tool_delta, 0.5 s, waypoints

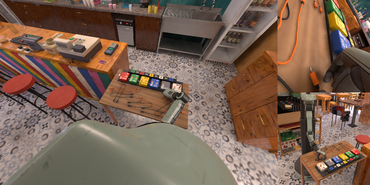R 290 809 471, 26 94 21, -63 0 78, 9, tips 22 36 129, 23 76 130, 8 53 89, -13 49 80. Base. Head 38 57. Camera 817, 0 84 55, 100 0 0

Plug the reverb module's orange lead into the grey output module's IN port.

R484490471503521511499t500501499i500499500m500500500r500500501 B500500500 E499500
